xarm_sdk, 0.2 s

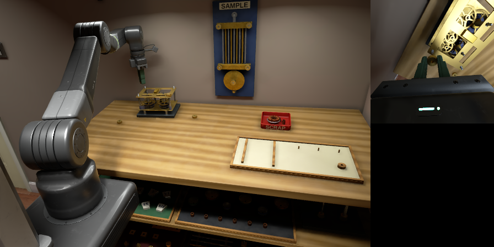R 812 122 150, 0 0 -100, -77 -64 0, 22. Base. Camera -381 -472 592, 84 27 -47, 27 -96 -8
arm.set_servo_cartesian([811.8, 122.4, 149.5, 179.9, -0.1, -50.1])
arm.set_gripper_position(170)
base.move(0.0, 0.0, 0.0)

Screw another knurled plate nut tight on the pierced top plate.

arm.set_servo_cartesian([816.7, 114.0, 141.5, 179.9, -0.2, -49.1])
arm.set_gripper_position(0)
